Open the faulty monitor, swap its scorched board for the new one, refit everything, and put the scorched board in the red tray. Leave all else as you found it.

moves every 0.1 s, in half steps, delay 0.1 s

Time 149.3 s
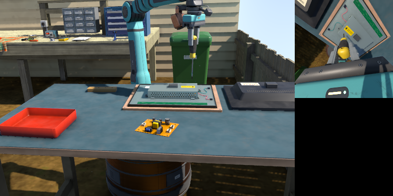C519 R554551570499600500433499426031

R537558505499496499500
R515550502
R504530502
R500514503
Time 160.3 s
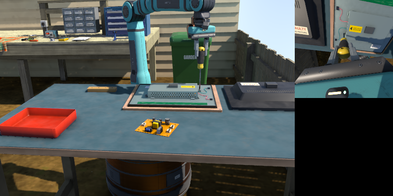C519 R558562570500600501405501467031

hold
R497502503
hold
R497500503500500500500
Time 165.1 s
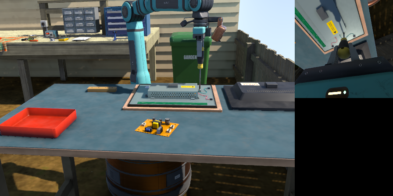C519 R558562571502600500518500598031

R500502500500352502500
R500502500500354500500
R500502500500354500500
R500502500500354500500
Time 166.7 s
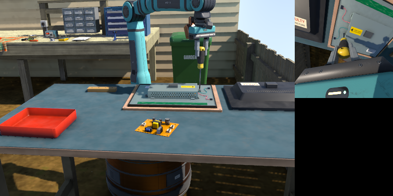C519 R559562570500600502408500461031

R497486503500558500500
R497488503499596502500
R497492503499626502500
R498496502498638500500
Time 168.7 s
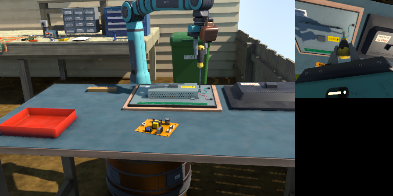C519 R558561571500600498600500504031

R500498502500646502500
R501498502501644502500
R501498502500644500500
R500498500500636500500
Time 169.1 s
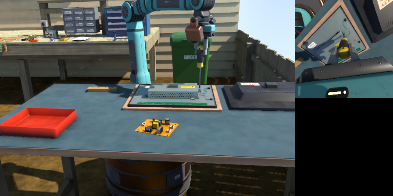C519 R558561571499600499572500431031

R500502500500594500500
R499508502500538500500
R499508502500466500500
R499506504500412500500
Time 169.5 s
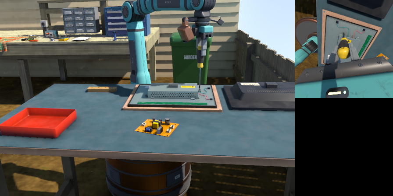C519 R559562571499600500534500406031

R497502503500378500500
R496502502500362500500
R496502502500356500500
R497502503498354501500
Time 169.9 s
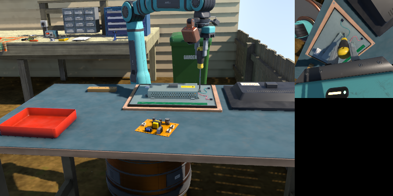C519 R558562571499600499583500444031

R496502502498354501500
R497502503498354501500
R496502500500354500500
R496502502500354500500
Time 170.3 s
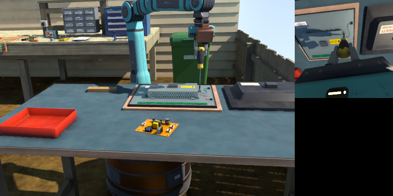C519 R558562571500600499598500520031

R496502501500354500500
R497502501500354500500
R497502500500352500500
R497502500500352500500
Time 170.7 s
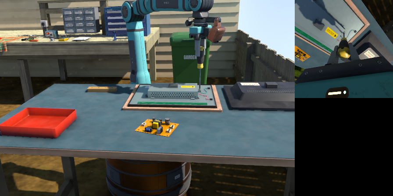C519 R558562571501600499555500584031

R498502501500354500500
R500502500501354502500
R500502500500354502500
R500502500500354502500
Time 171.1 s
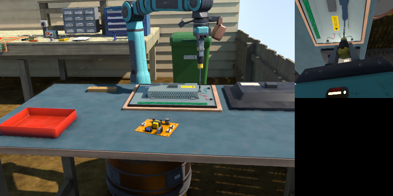C519 R558562571502600500478501598031

R500502500502354501500
R500502500502354501500
R500502500502352501500
R501502502501352502500
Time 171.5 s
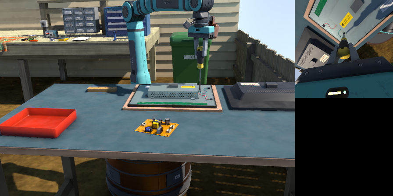C519 R558562570501600501415500553031

R499502503500354500500
R499502502500362500500
R498502502500398500500
R500502502500440502500
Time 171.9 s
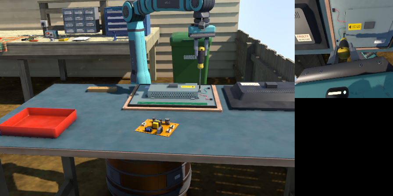C519 R558562570501600501402501478031

hold
hold
hold
hold
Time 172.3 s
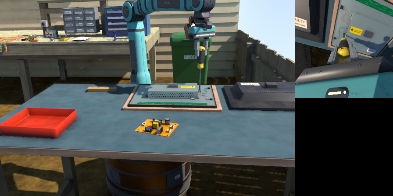C519 R559562570500600502408500461031

R497494503499508502500
R497488503499522502500
R497486503500558500500
R497488503500596500500
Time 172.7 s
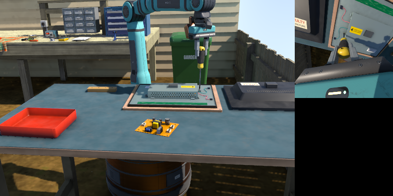C519 R559562570500600502405500467031

R497492503500624500500
R496496501498638500500
R496496502498642500500
R497496503500644500500
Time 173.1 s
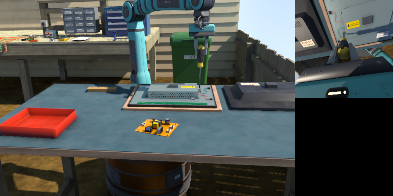C519 R558561570500600501405500532031

R497498503499644498500
R497498502499644498500
R497498503499646499500
R498498503500646500500
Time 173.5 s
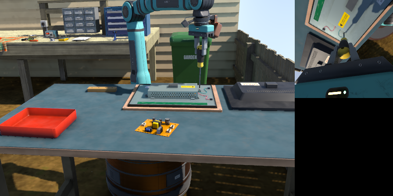C519 R558561570501600500456500590031

R499498504500646500500
R499498506500644500500
R498496506498644500500
R499496504498644500500
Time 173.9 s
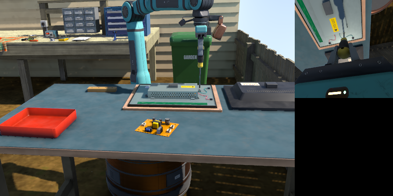C519 R558561571501600500533500594031

R500498504498646501500
R501498504499646498500
R502498504499646499500
R501496503498644499500
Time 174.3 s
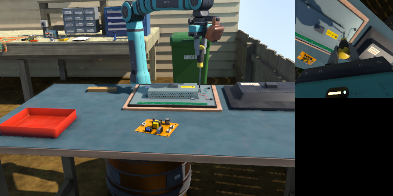C519 R558561571501600498591500542031

R501498503500644500500
R502498502500644500500
R500498502500646500500
R501498502500646500500
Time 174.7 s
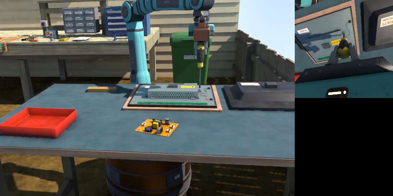C519 R558561571500600498594500465031

R501498502500646500500
R500498500500636500500
R500504500500594500500
R499508502500536500500
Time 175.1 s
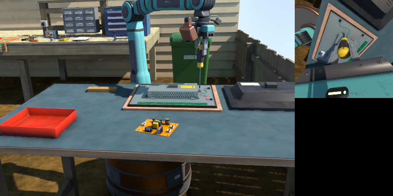C519 R559561571499600499542500409031

R499508502500466500500
R499504504500412500500
R497502503499378502500
R496502502499362502500
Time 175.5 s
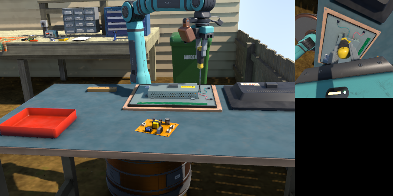C519 R559562571499600499556500417031

R496502502500356500500
R496502501500354500500
R496502502500354500500
R497502503498354501500
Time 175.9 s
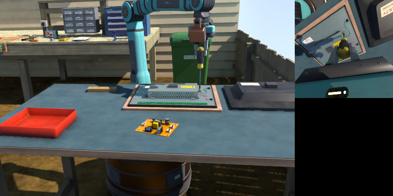C519 R558562571500600499598500480031

R496502502498354500500
R496502502500354500500
R496502501500354500500
R497502501499352502500
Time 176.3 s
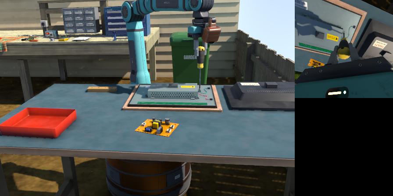C519 R558562571501600499583500556031

R497502500499352502500
R497502500498352501500
R499502498501354502500
R499502498501354502500
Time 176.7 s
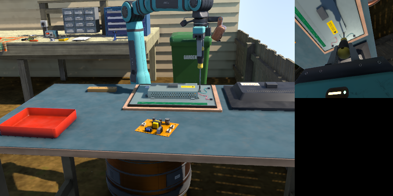C519 R558562571502600499517500598031

R500502500500354502500
R500502500500354502500
R500502500500354500500
R500502500500354500500
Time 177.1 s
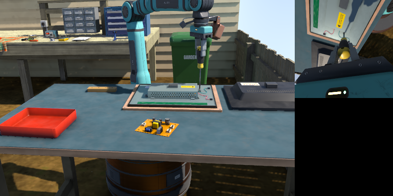C519 R558562571501600500442500581031

R500502500500354500500
R500502503500352500500
R501502502499352503500
R501502502501360502500
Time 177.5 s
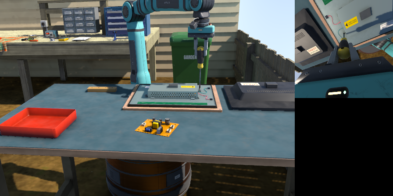C519 R558562570501600501401501515031

R500502502500398502500
hold
hold
hold
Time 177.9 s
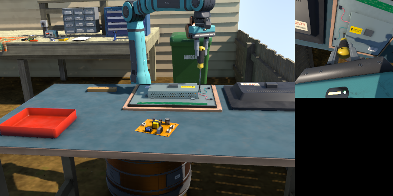C519 R559562570500600501407500464031

R497502501499496502500
hold
hold
R497494503499506502500
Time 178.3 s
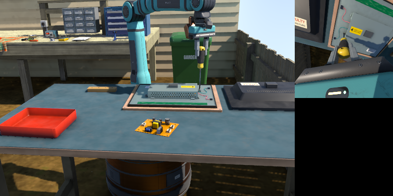C519 R559562570500600502408500461031

R497488503499522502500
R497486503497558501500
R497488503497596501500
R497492503498626499500
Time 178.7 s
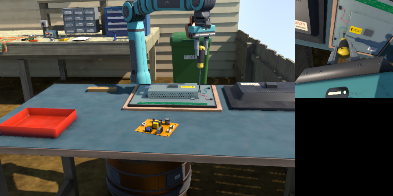C519 R558561570499600501403499478031

R498496502500640498500
R496496502500644498500
R497498503500644498500
R497498503499646498500
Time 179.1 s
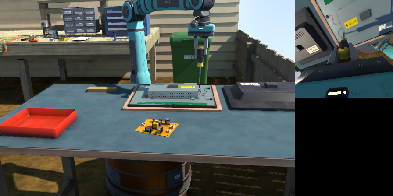C519 R558561570500600501414500550031

R497498502499646498500
R497498503499646499500
R498498503500646500500
R498498506500646500500
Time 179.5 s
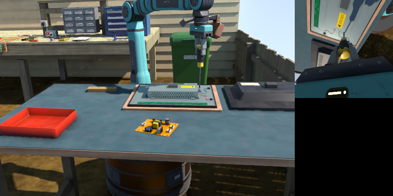C519 R558561570501600500476500597031

R499498506500646500500
R498496504498646500500
R499496504498646501500
R500498504499646498500
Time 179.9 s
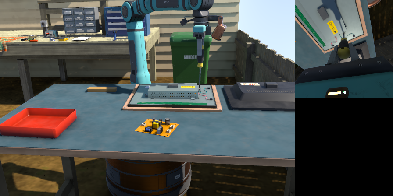C519 R558561571501600499553500585031

R501500504499638498500
R500504503500594500500
R499508502500538500500
R499508502500466500500
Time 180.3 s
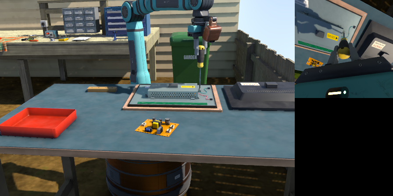C519 R558561571501600499594500534031

R497504501500412500500
R497502501500376500500
R497502501500360500500
R497502500500354500500
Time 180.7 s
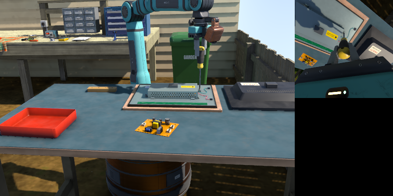C519 R558562571501600499571500570031

R497502500500352500500
R498502501500352500500
R500502500501352502500
R500500500500352502500
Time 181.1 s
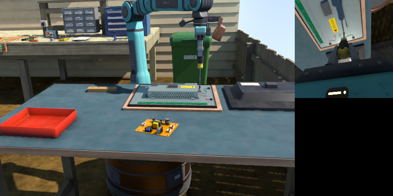C519 R558562571502600500499500600031

R500500500500352502500
R500500500500352500500
R500500500500352500500
R500500500502352501500
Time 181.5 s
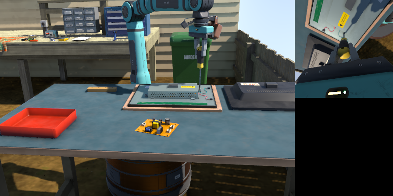C519 R558562571501600500428501569031

R500500500501352502500
R501500502501352502500
R501500502500360500500
R500500502500398500500
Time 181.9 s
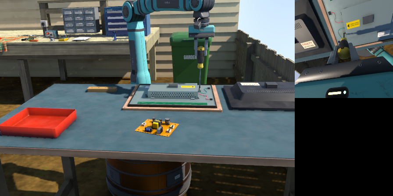C519 R558562570500600502400500496031

R500500502500440502500
hold
hold
hold
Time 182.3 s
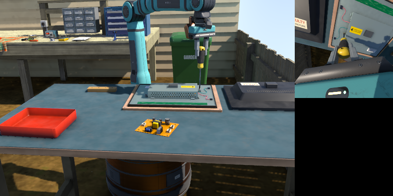C519 R559562570500600502408500462031

hold
R497484503
R497464503498502499500
R495430502498508499500
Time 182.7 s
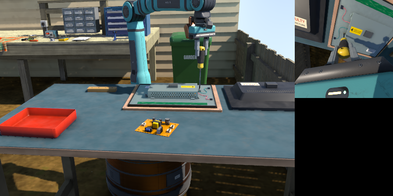C519 R559561570500600502408500461031

R491408501500522500500
R479416498500558500500
R465442495500596500500
R454468495500624500500
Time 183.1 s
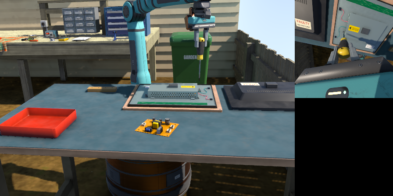C519 R557549570500600501402500478031

R450486495498636500500
R450494494500642500500
R449498493500642500500
R448500492500644500500
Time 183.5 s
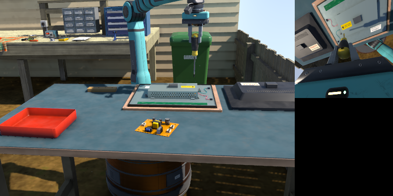C519 R549547569501600501413500549031

R448500492498642501500
R449500493499644501500
R449498494498644499500
R449498493498644499500
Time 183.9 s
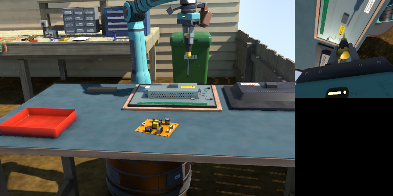C519 R541547567501600501473500596031

R448498493498644500500
R448500491500644500500
R449500491500644500500
R448500493500642500500
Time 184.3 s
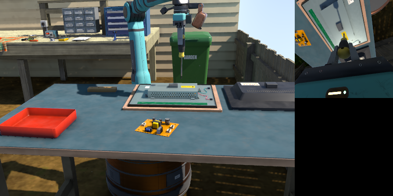C519 R533547565502600499550500587031

R448500493498642501500
R449500493499642501500
R450500493499644502500
R451498494500644500500
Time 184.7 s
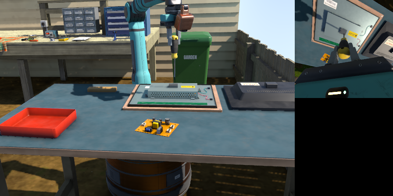C519 R525548564501600499597500526031

R450498494500644500500
R450498494500644500500
R449500492500644502500
R448500493501644502500
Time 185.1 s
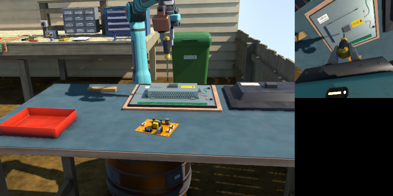C519 R517548563500600499586499449031

R448500493500644503500
R449500494499644501500
R450500493499642502500
R450500492500642500500
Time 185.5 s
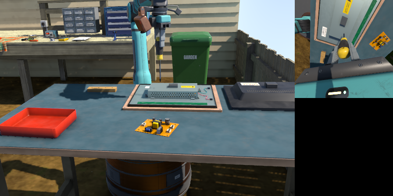C519 R509548561499600499525500403031

R451500492500642500500
R450498494500644500500
R451500493500644500500
R451502494500640500500
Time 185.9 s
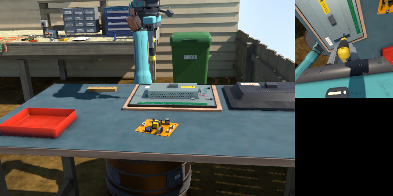C519 R501549560499600500449500414031

R455510493500628500500
R466532496500598500500
R478554498500564500500
R488560501500534500500
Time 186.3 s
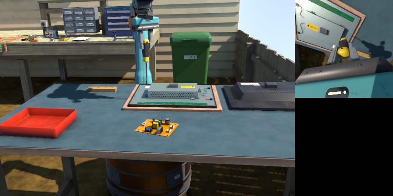C519 R495552558500600501407500463031

R495550502
R499530504
hold
hold
